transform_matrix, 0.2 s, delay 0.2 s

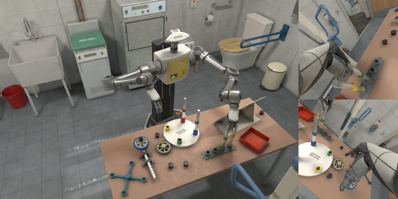R 404 -392 1049, 0 0 -100, 100 0 0, 104, tips 9 -10 133, 25 112 135, 7 113 135, -11 113 131. L 805 -39 987, 4 -3 -100, -77 64 -5, 8, tips 16 -32 134, 17 -66 135, 7 -48 74, -11 -43 65. Base. Camera 1473 -1021 2207, -66 35 -66, 50 87 -3
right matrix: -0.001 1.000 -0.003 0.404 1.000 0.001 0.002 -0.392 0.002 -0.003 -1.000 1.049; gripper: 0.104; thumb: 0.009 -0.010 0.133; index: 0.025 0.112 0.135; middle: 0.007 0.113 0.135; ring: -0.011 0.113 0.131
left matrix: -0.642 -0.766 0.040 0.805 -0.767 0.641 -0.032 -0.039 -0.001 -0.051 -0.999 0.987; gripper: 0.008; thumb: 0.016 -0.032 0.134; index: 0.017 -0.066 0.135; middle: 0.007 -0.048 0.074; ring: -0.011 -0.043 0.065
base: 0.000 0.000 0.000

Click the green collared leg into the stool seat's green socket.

right matrix: -0.001 1.000 -0.002 0.404 1.000 0.001 0.001 -0.392 0.001 -0.002 -1.000 1.048
left matrix: -0.642 -0.766 0.040 0.806 -0.767 0.641 -0.032 -0.039 -0.001 -0.051 -0.999 1.014; gripper: 0.000; thumb: 0.018 -0.056 0.125; index: 0.021 -0.044 0.126; middle: 0.007 -0.048 0.069; ring: -0.011 -0.045 0.061
